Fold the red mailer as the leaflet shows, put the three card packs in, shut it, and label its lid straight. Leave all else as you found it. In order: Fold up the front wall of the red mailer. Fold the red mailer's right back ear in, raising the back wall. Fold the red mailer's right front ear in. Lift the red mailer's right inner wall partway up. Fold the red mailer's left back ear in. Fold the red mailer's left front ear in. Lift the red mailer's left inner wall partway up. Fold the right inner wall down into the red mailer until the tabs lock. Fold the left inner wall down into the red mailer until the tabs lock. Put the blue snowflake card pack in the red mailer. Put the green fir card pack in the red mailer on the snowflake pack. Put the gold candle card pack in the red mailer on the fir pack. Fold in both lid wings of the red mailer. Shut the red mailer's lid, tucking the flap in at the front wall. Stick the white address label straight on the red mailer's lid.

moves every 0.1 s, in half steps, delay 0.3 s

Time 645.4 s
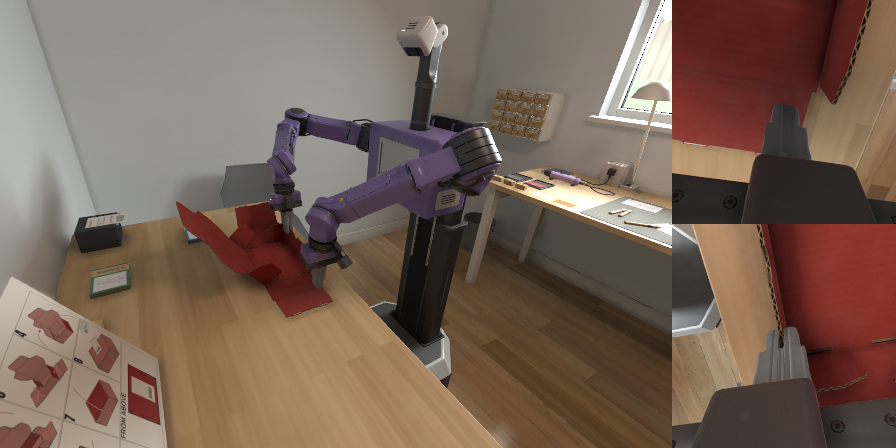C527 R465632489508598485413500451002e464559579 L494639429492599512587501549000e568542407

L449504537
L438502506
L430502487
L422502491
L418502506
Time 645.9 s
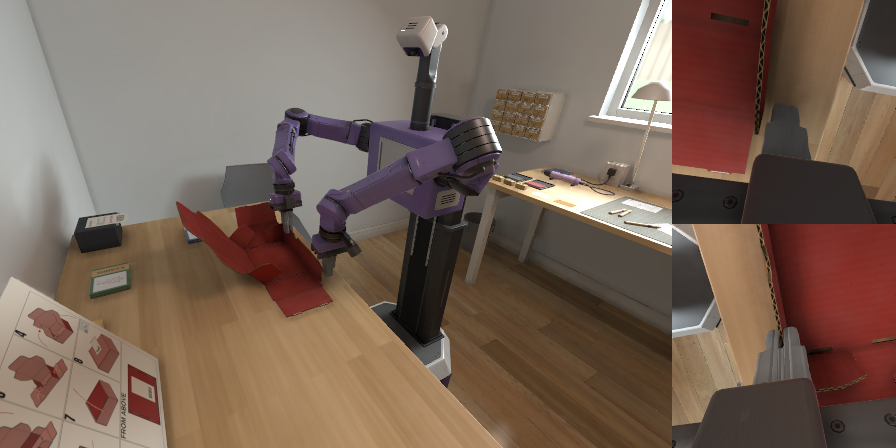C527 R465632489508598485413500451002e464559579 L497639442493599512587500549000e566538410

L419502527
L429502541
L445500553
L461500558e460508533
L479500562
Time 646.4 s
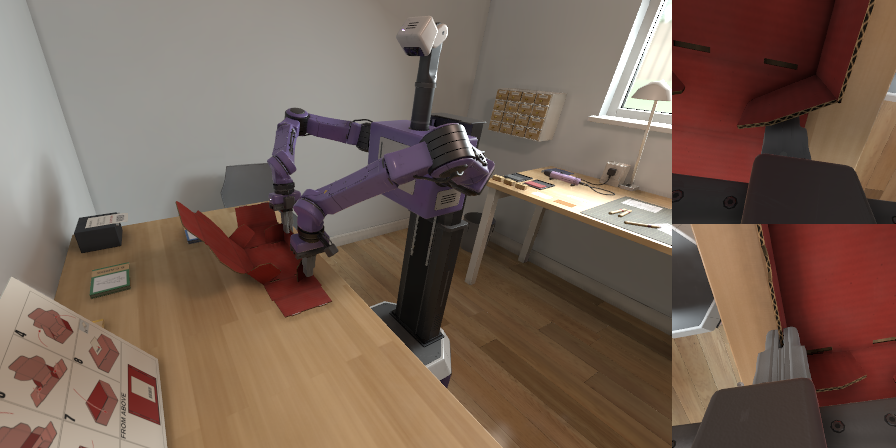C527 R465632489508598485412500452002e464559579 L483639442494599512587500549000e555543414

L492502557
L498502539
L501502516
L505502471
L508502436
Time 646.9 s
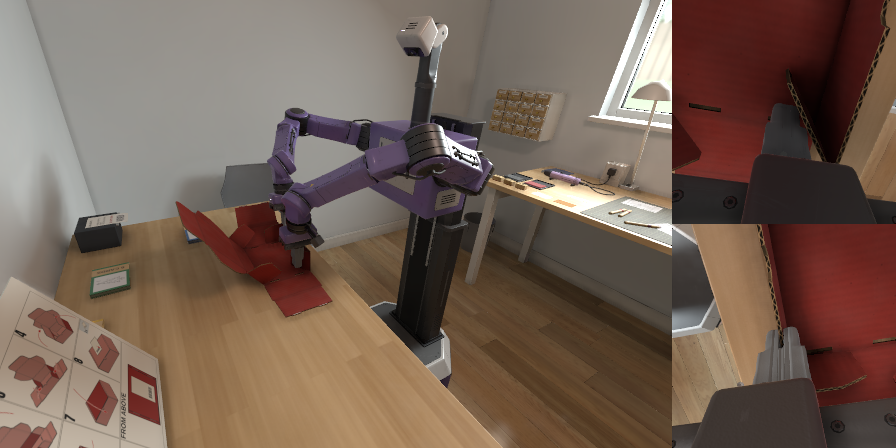C527 R465632489508598485413500451002e464559579 L475639453493599512587500549000e547544421

L507502435
hold
L500502483
hold
hold
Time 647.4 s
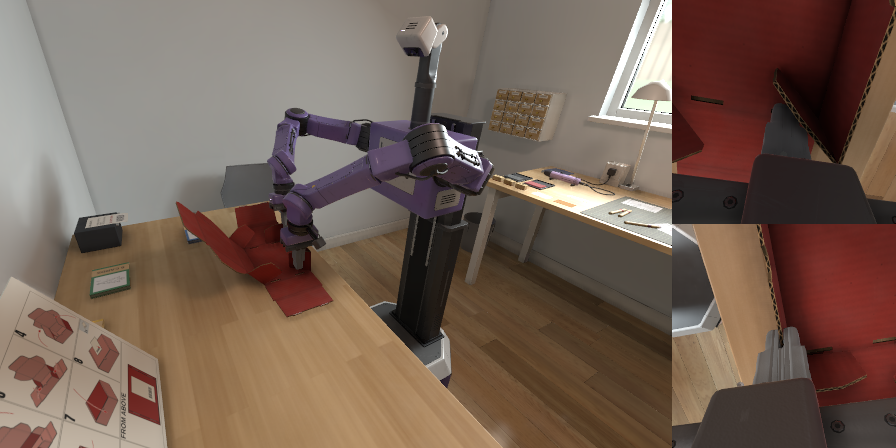C527 R465632489508598485413500451002e464559579 L477639448493599512587500549000e549544419

hold
hold
hold
L511492463504468495500
L521484426507436490500e539486475
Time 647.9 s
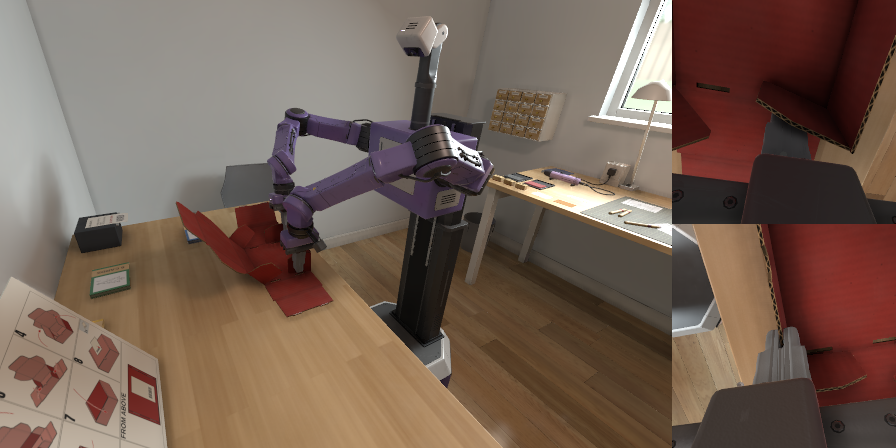C527 R465632489508598485413500451002e464559579 L477639446493599512587500549000e550544418

L528478403516406485500
L528480406523394482500
L523480417526390482500
R498512503499500502500 L518480426529388482500
R500514503496500509500 L517482430529388482500
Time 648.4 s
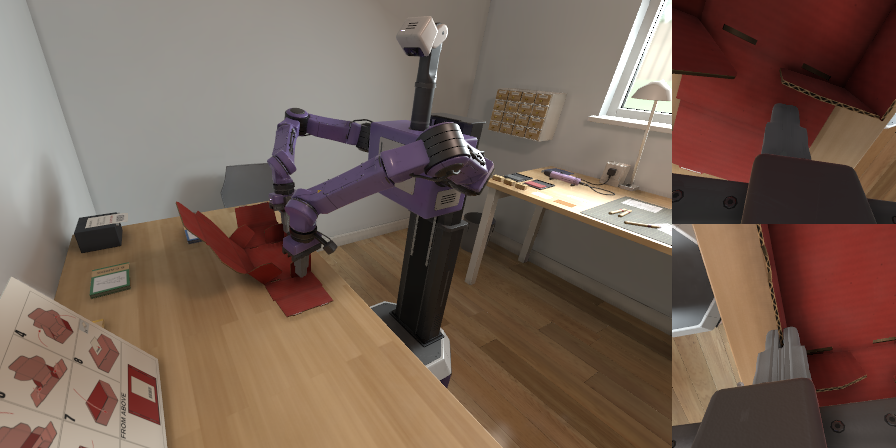C527 R465632489508598485413500451002e464559579 L480637438493599514572495570000e555542415

R505514506490500520500e502504524 L517484430532390481500e545502474
R508514509484500531500e503502535 L521488426539394485500
R512516511479500537500e505504544 L524498418548402489500
R509514512479500532500 L535518411563428503500
R507512510480500520500 L536536412571458516500
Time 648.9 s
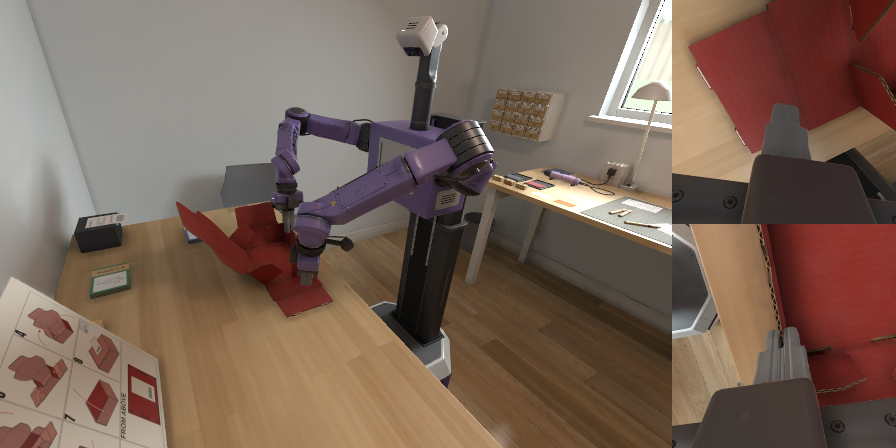C527 R466632490502598481413492451002e464559581 L485633421488595528494471596000e563540410

R500508510479500504500 L528554436562480524500
R496504509479500494500 L511560473546492522500
R494504508483500492500 L486548519531498519500
L469526551526500515500
R495508504 L467494557530500517500
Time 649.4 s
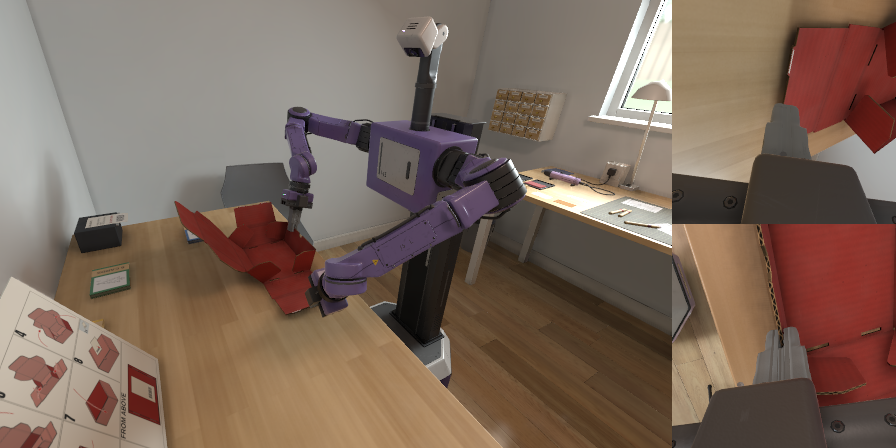C527 R468633491485594469416471454002e465560589 L491637407470578555462438569000e578555399

L472470547537500521524
L477454538542500524500
L475452539545500527540
L468466556540500523526
L460484570532500517514
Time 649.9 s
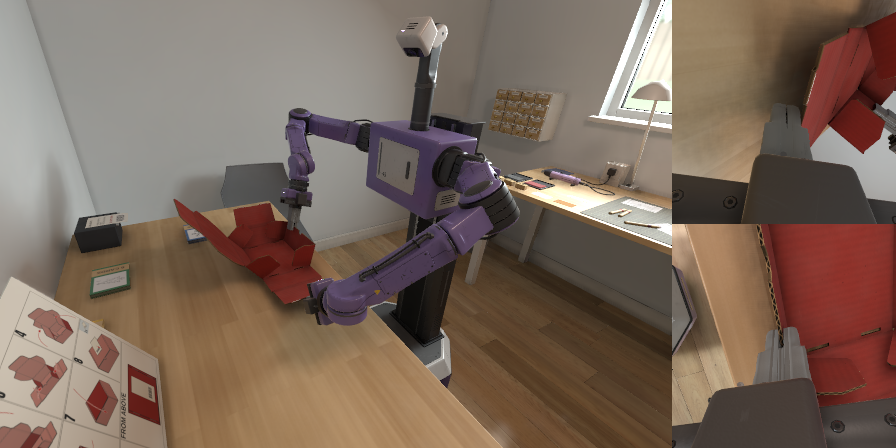C527 R468632492488592462416470455002e466561594 L487641413461560570471420552000e577565397

L453496582
L453502582508500503500
L466504562500500500500
hold
L490502513
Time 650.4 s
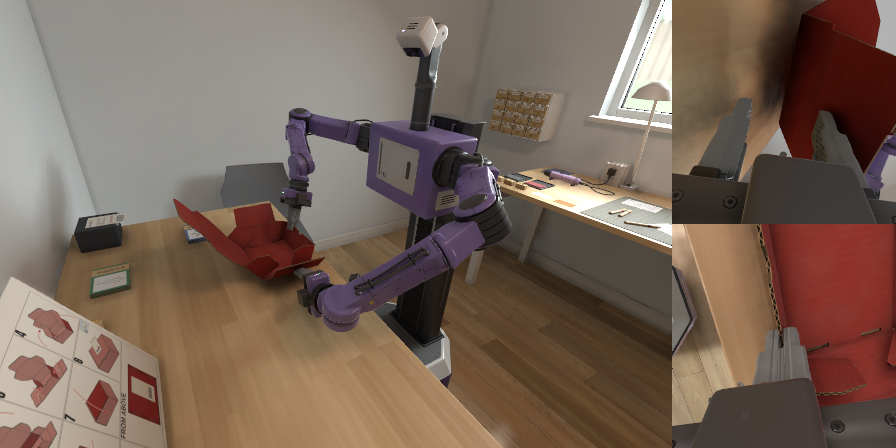C527 R467632492487592462415470456002e466561594 L480634425454534582483406529054e575572398

hold
R498508499498500496500
hold
hold
R498510496505500496500 L492482511492500497500
R498512493515500494500 L486468522486500492500
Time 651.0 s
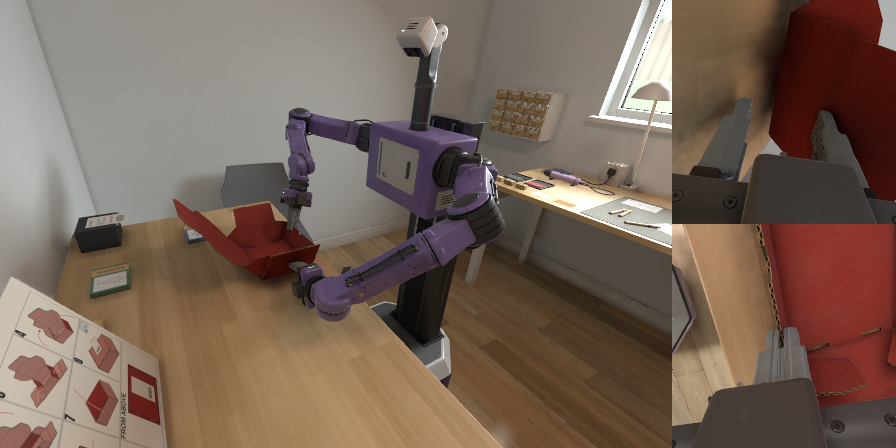C527 R467632492487592463415470456002e466561594 L477634432454534582483406530054e572572398

R490514487530498480500 L481466528478500489500
R485514486543498467500e485492414 L482480527474500485500
R485514486539496465500e488494413 L479482532470500483500
R490512487527498471500e492506441 L475482544467500480500
R495512494512500481500e496508469 L468480556460500477500
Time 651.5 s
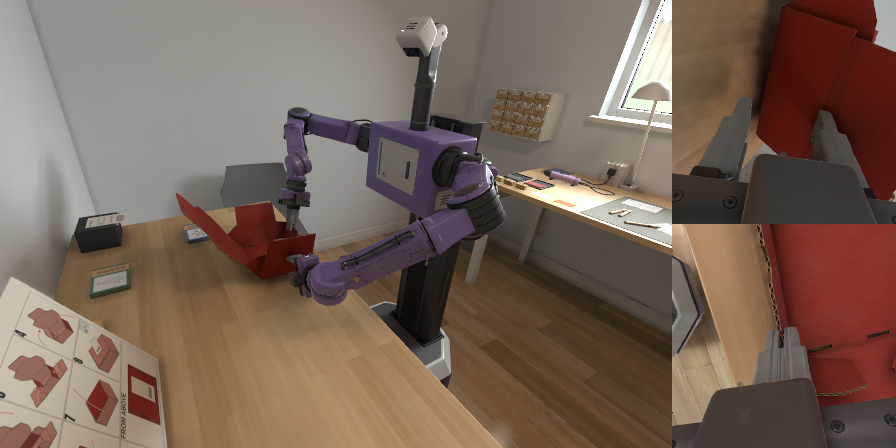C527 R467632491492595469414478454003e465560591 L475630435456542579480409537054e572568399

L467484560454500475503
R501512498 L473494549447500470500
L478504536444500468500
L486508519456500475500
R501512498502498497500 L494506501475500486538
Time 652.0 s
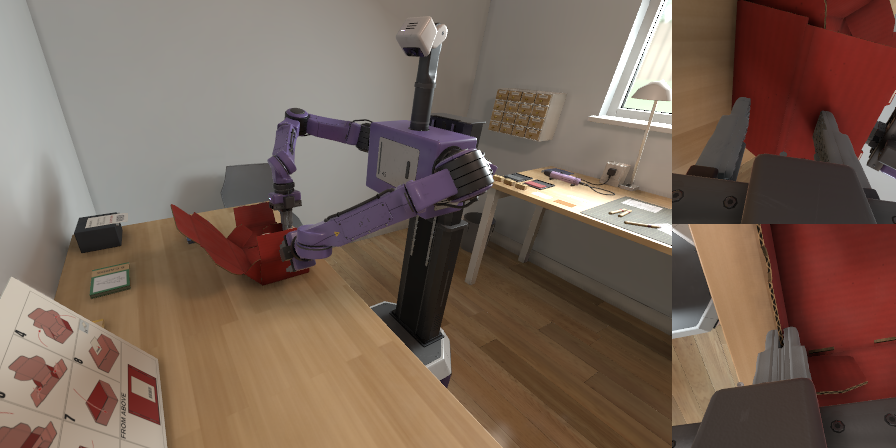C527 R465632490507598484413498452003e464560580 L470627443463564567469423556056e564552405

L520498457500500500500
L546488412516500509500
L570476375510502507500e595518431
L577464365493510502500
L561448396468536503500
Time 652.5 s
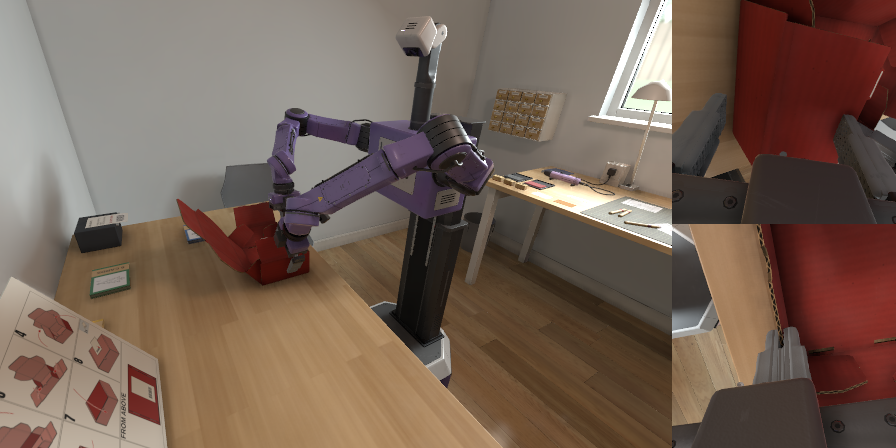C527 R464632490508598484413499452002e464560580 L469627445472582550460443572094e555539416

L535434434448566509500
L509426472439590514500
L489432494438602516500
L468446513441610515500
L451466528446614512500
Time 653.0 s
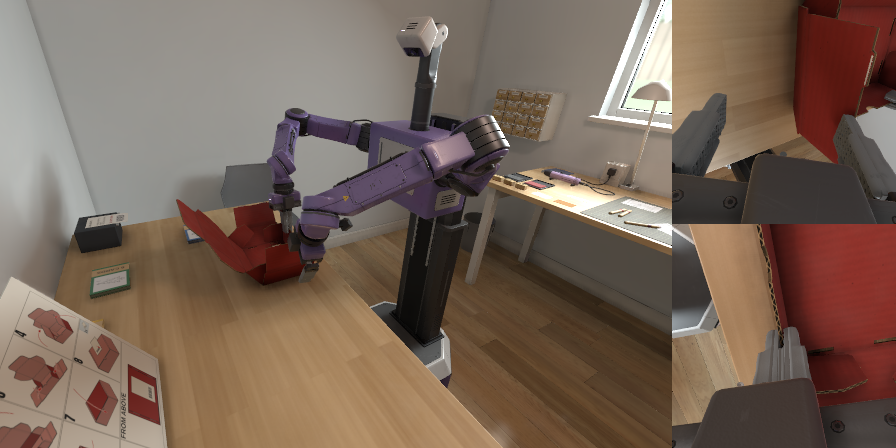C527 R465632489508598484413499451002e464560580 L481617425477587544479452585094e570537409

L433488539452616507500
L421514548456614502500e396530562
L416550552462608494500e384556568
L417578550469594491500
L439572537479564492500
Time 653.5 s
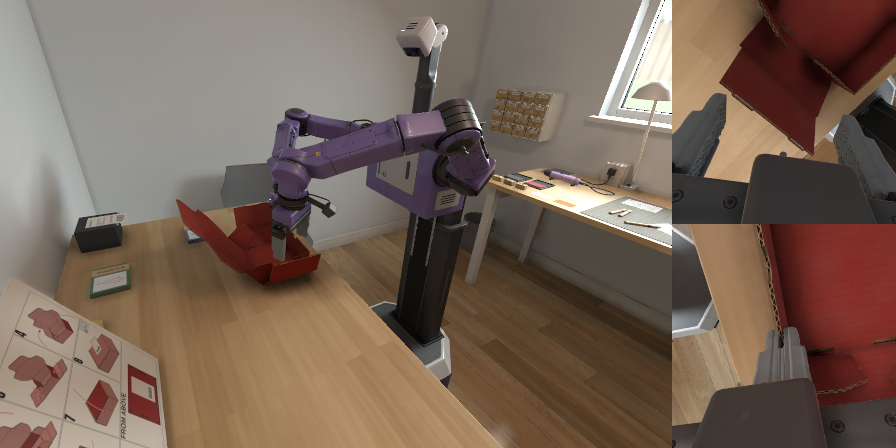C527 R465632489508598484413499451002e464560580 L473609428493598518552488585094e560531418

L466548522489534494500
hold
hold
hold
hold
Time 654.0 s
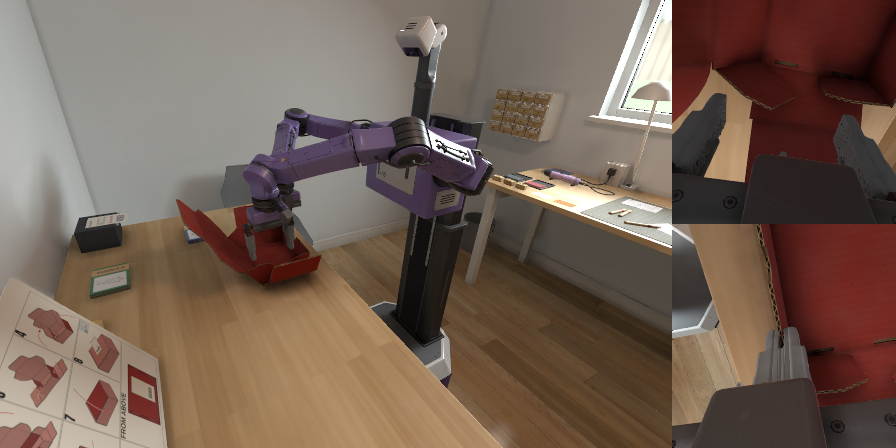C527 R464632489508598484413499451002e464559580 L461619436503600502587496549094e540543430

L496524499501500498500
L494546501502502497500
L501554506
L507544510502502497500
L520526520502500497500
L531512529501500498494
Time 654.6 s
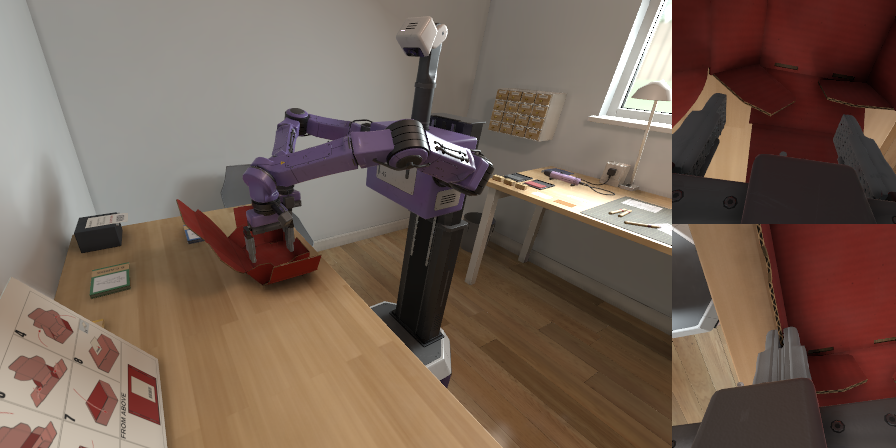C527 R465632489508598484413499451002e464560580 L461622436504600502587495549094e539545431

L538512536504500501500
L538516536506500505490
L529526525512500511500
R502508501502500497540 L518528513512500517500
R498486503502500497540 L511526506509500514500
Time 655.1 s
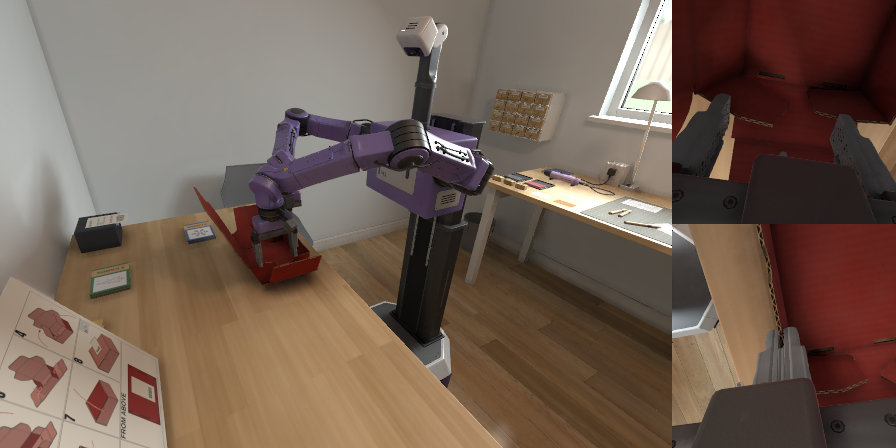C527 R465632489507598484413499451002e464560580 L464627440504600503587495548088e540543430

R491454506502504497529 L506522502507500508500
R473404519504530495500 Le505510486
R458376539507560490500
R432388567504586481500e523452570
R408422591500596470500e524480591 L505522504
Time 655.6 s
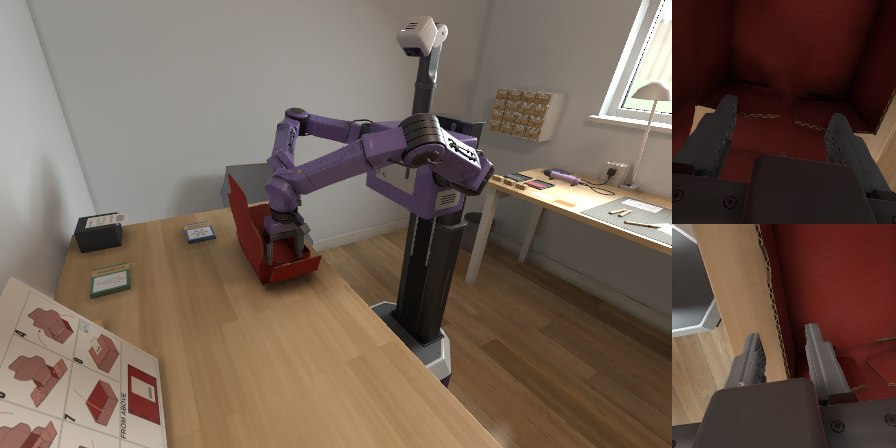C527 R465632490508598485413500451036e464559580 L468629443495600508588501548077e546540425

R387464610495598464500e523514605
R377494620490594460500e524532604
R375516619485592454500
R382538609480592447500
R403570582472586431500
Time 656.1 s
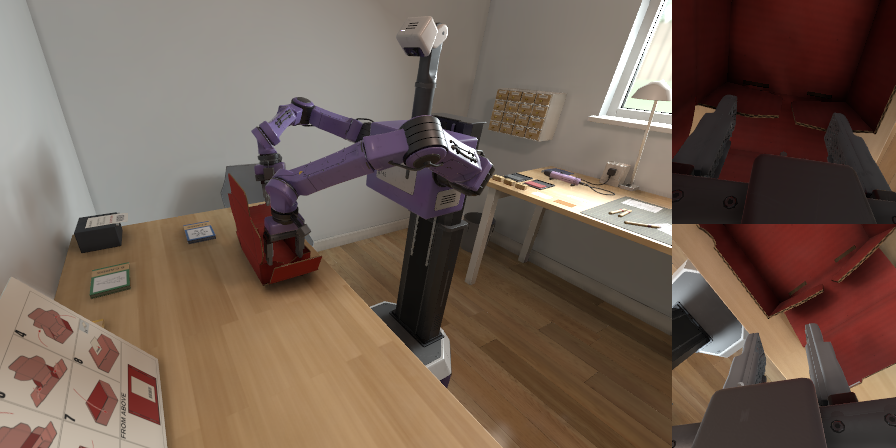C527 R451612503513597480401513501037e468551594 L468629443494599509588500548077e546541424

R427600550462580418500
R458618506450570410500
R485618466447560415500
R521592416454542435500e484586465
R548560383463524459500e485566461
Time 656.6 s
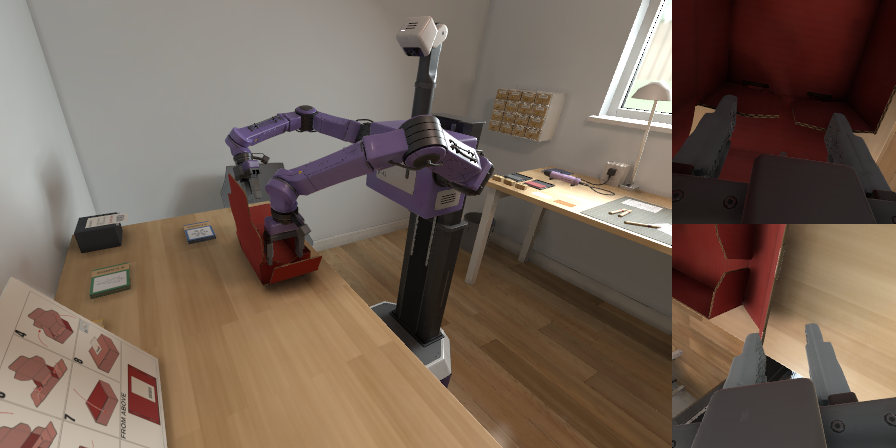C527 R430620522531583453432554550037e471562607 L468629443494599509588501548077e546541424

R550528397477510480500e492540474
R535510434
R515502471
hold
hold
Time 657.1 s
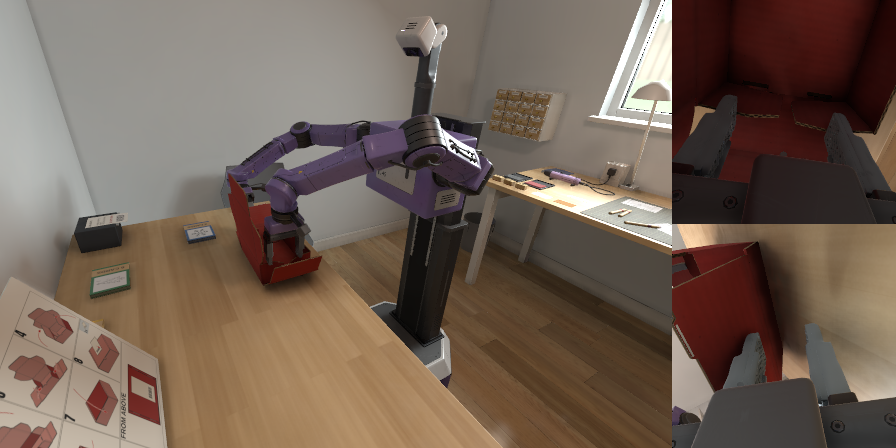C527 R433637509543548423477588542036e468577601 L468629443495599509588500548077e546540424

hold
hold
hold
R499502494
hold
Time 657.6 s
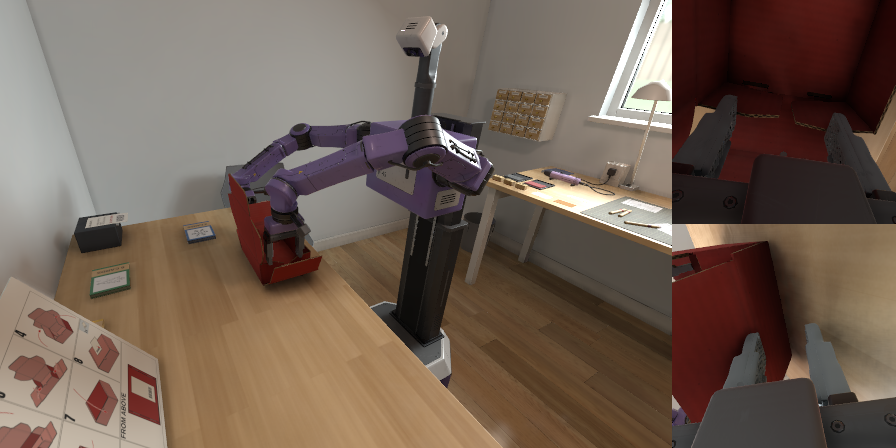C527 R435638506543546422478589540036e467578600 L468629443495599509588500548077e546541424

hold
hold
hold
R512480471509500504510
R525460446518500509518
R533444433519500512500
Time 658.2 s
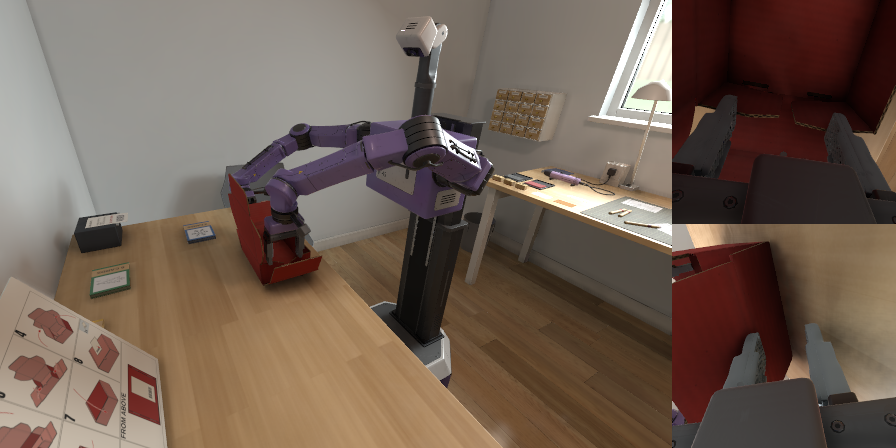C527 R435638505543546422478589540036e467578600 L468629443495599509588500548077e546541424

R535448434517500510500
R537458431523500512500
R538468426536498519500
R534484435552498527500
R525500451565500537500e497398405
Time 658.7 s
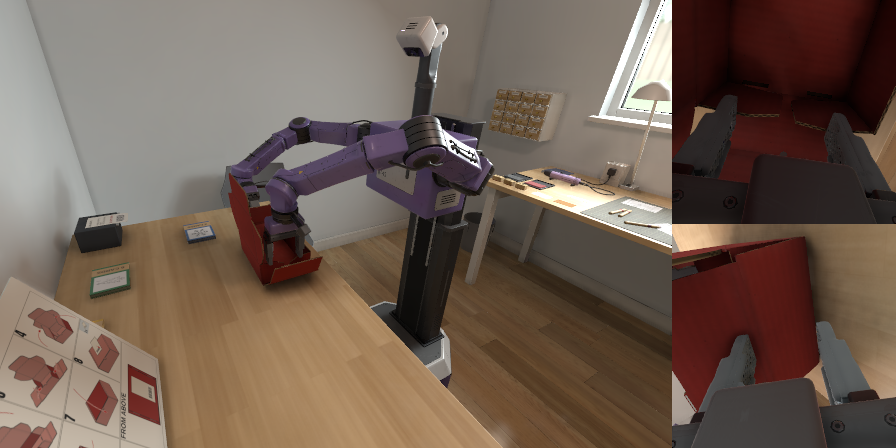C527 R440630496540556427473583549054e466571598 L468629443495599509588500548077e546541424

R515516471573500540500
R505524484576502542494
R502530491571500539500
R497530490559502537497
R485534486533506540500
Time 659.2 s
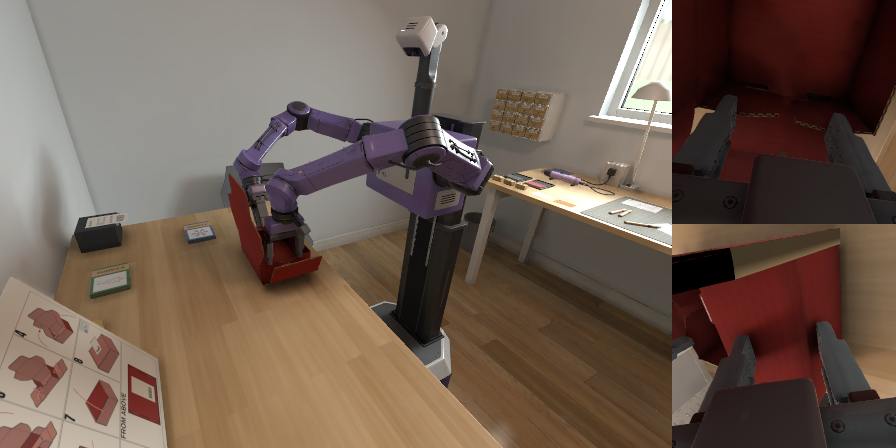C527 R446628486525586455458552575053e465554584 L468629444495599509588500548077e546541424

R473534482505508546497e523462460
R469538484485510554500
R477538488474508558497
R486532492477506553500
R494526495483504545500
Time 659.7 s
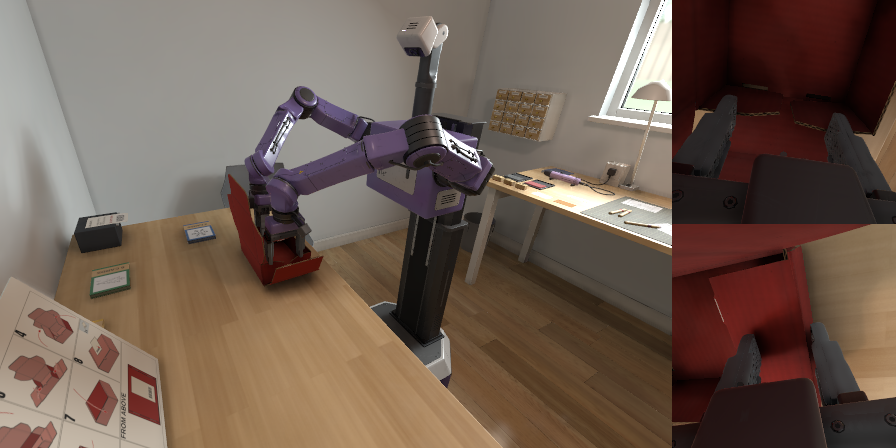C527 R444632485500598483452516587045e471540564 L468629444494599509588501548078e546541424

R497520498491502538500e600436385
R496518502497502538493e603456380
R494518508507502543500e576482402
R494518508514500551497e548506426
R490512507518500546500e525514451
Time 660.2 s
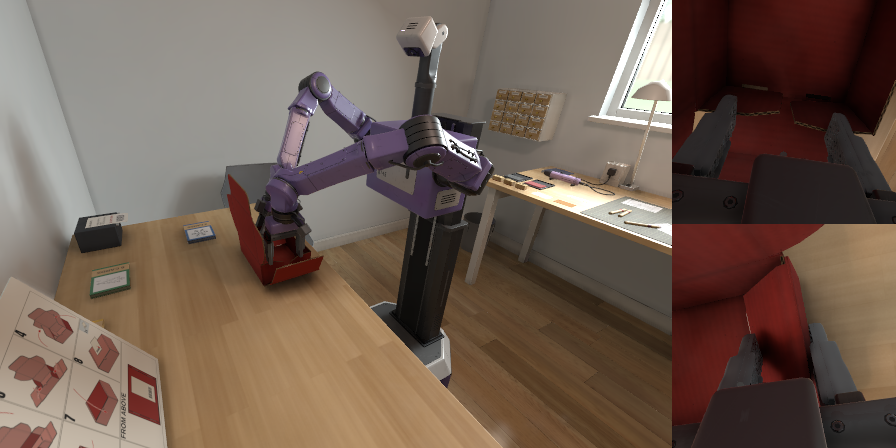C527 R441637484463588471452508587038e483527551 L468629444495599509588500548078e546541424

R485506506516498532465e513514467
R485502506512500517500e505508484
R484506508e505506486
hold
R490508503
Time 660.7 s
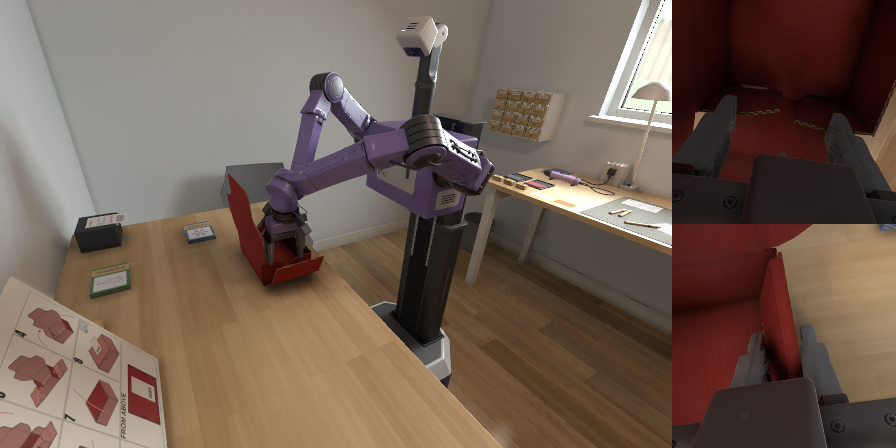C527 R440637486441577475451490586025e493525538 L468629443494599509588501548078e546541424

R490506503506504505500
R490506503503504502500
R492506501500506500500
R492504501497506498500
hold
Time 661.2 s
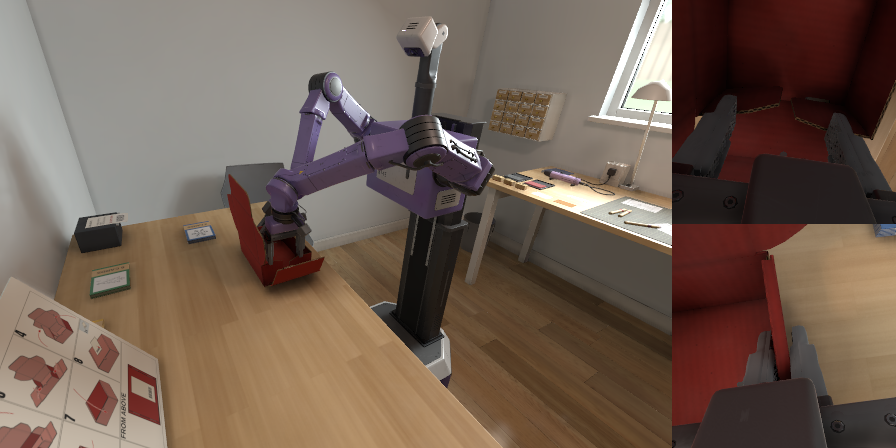C527 R439637486440576475450489586015e492525539 L468629444494599509588500548078e546541424

hold
R490506503503504502500
hold
hold
hold
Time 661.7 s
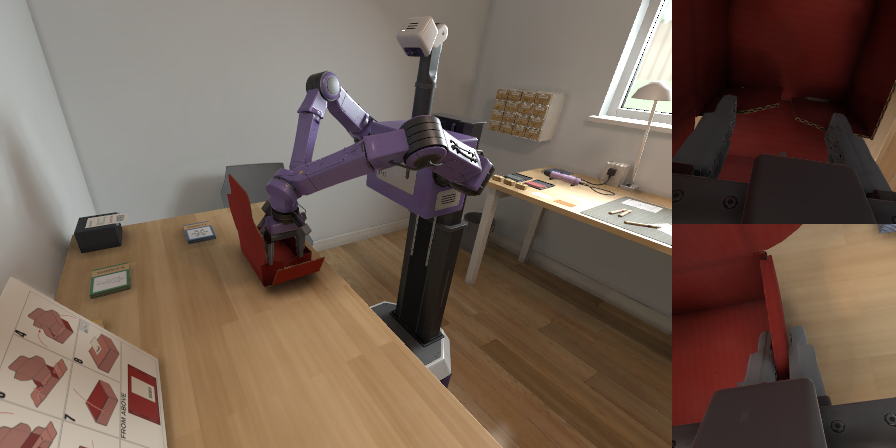C527 R439637486442577472450493586014e490525542 L468629444494599509588500548078e546541424

R490514503505504504506
R490524503
R490534503
R492538501503504502506
R492540501
R492536501504504501520
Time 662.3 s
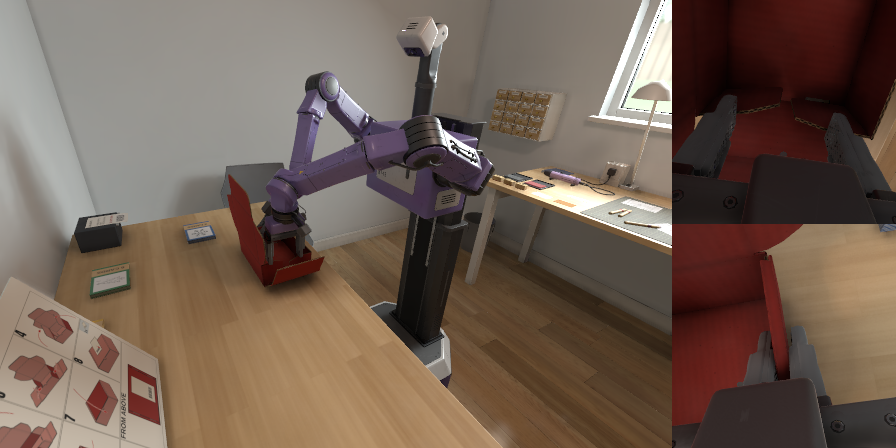C527 R439638486442576472450494586014e489525542 L468629444494599509588500548078e546541424

R493532502506504502500
R492522501506502505500
R490522500510502507500
R489522502512502511500
R490522500
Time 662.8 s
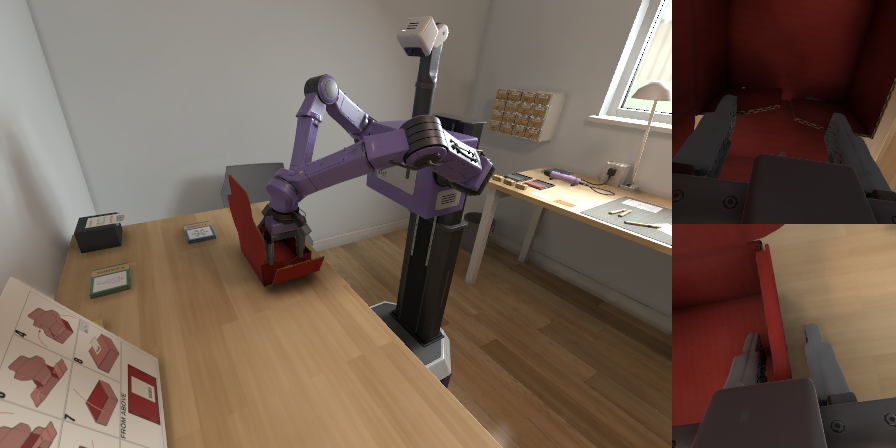C527 R439641487442577474451492587036e489527541 L468629444494599509588501548077e546541424

R491518498502500507497
R493502492487500498497
R496486489473500489497
R496482489472502491500
R496484492481502496497
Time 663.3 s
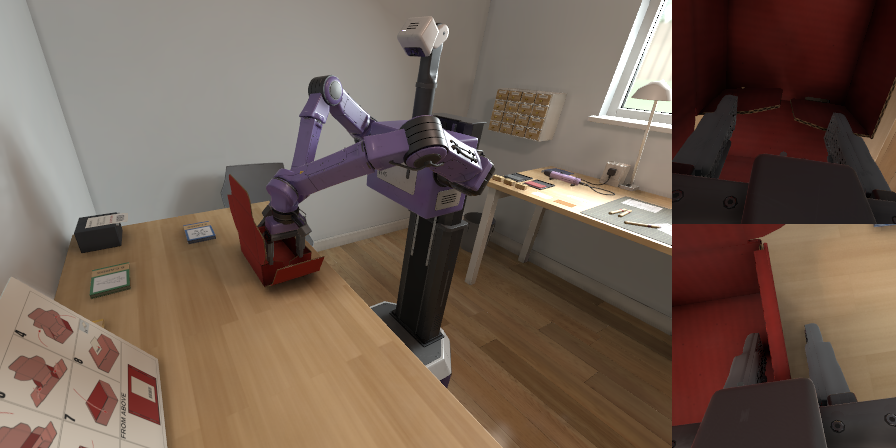C527 R439641487440577479452486586033e492527537 L468629444494599509588501548077e546541424

R498494493491500498500
R498498496497500500497
R497502498
hold
hold
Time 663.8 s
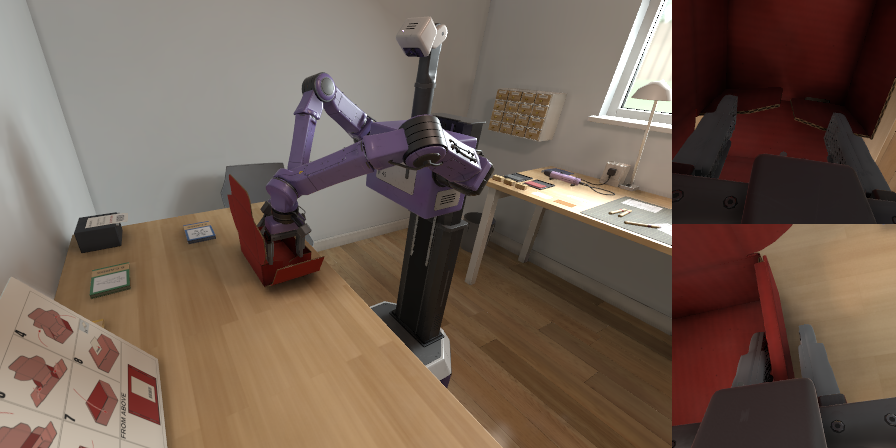C527 R439638486444577469452500588027e486526546 L468629444495599509588500548077e546541424

hold
hold
hold
R496504499
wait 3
R497504500500500500476
hold
hold
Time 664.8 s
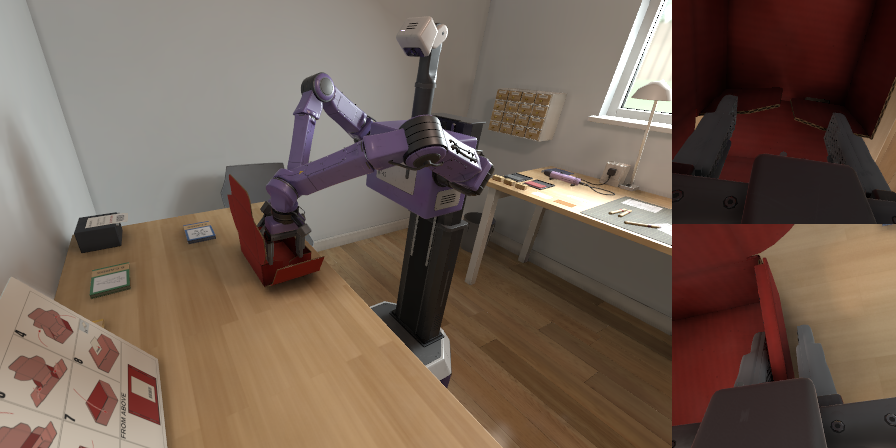C527 R439638486443576469452500588024e486526546 L468629444494599509588500548077e546541424

hold
R494504501 L501516498
L503490500
L504456498500496497460
L524416488502474497460
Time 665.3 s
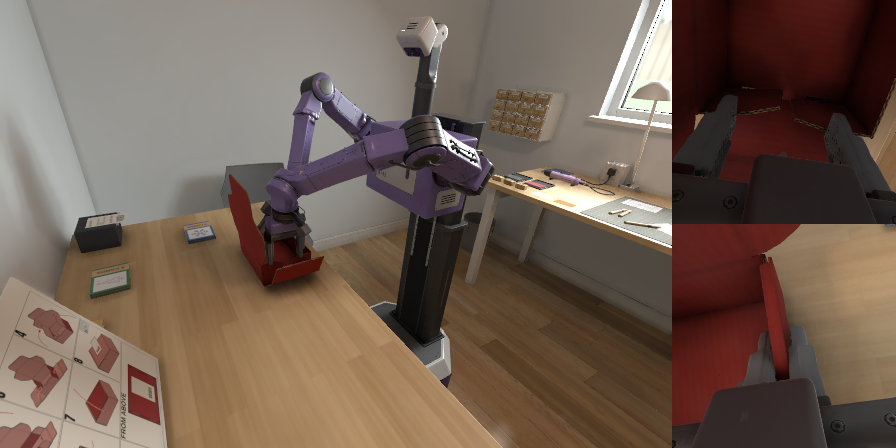C527 R439638486444576468450500587013e485527547 L468629444494599509588501548077e546541424

L543386473506448495479
L564402445518420493500
R500504500501500498500 L572434421530402490500e599462449
R500504500 L575468401540392490500e606490432
L574492393547390491500
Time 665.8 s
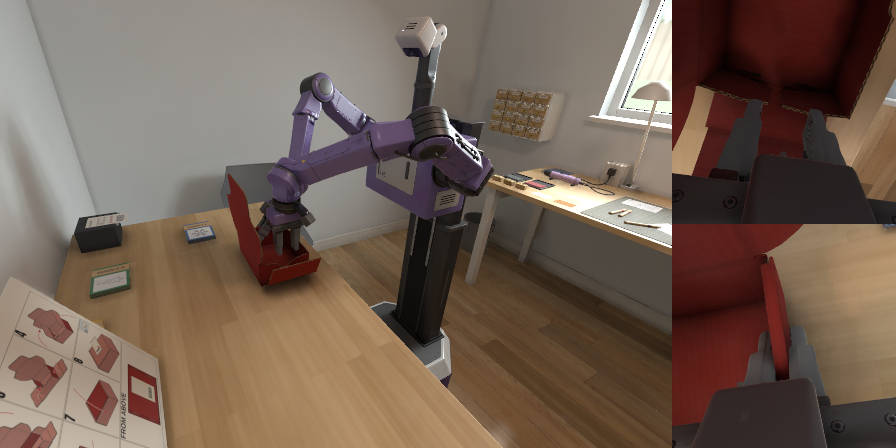C527 R438638486443576469452500587013e485526547 L471619442495599509582499557036e551534424

L566516397554392491500
L553536407562398491500
L532568424574408491500
L512596444586420492500
L488614476592430494500
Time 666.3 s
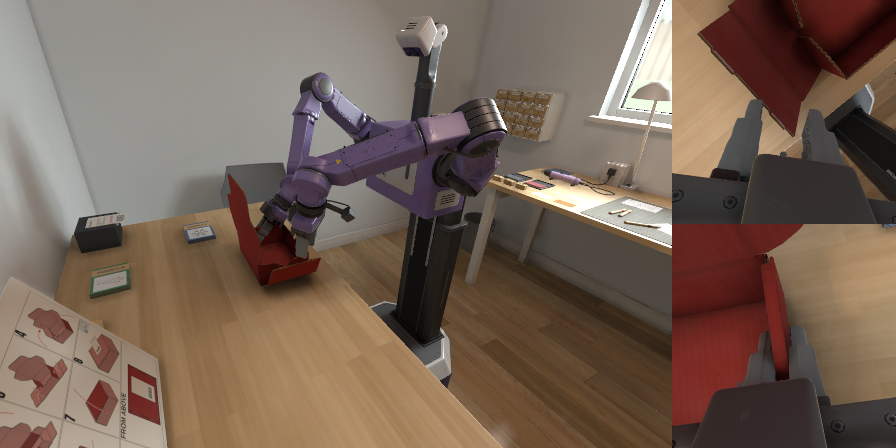C527 R438638486443576469452500588013e485526547 L485611424487595529526475593037e571531412

L467616510588442499500
L445592559569460505500
L434562593548478509500
L445532586
L468514556512498507500
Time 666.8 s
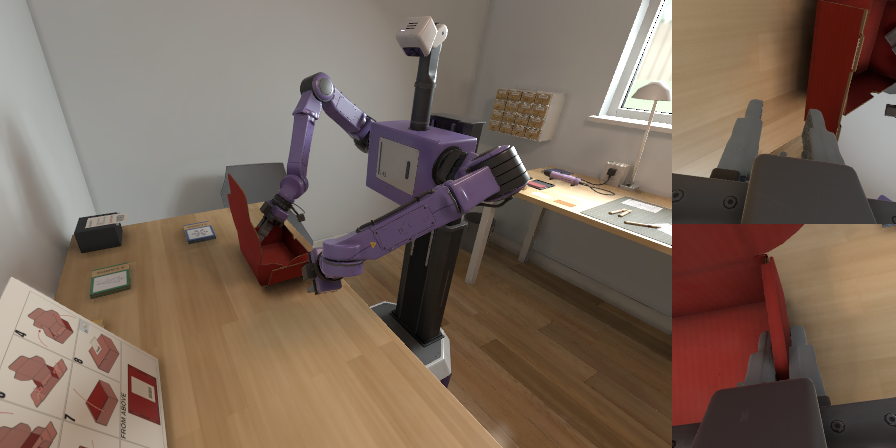C527 R438638486443576469452500588013e485526547 L487628415466569564476427564037e578552400

hold
L496500509
L498500503500500500500
hold
hold
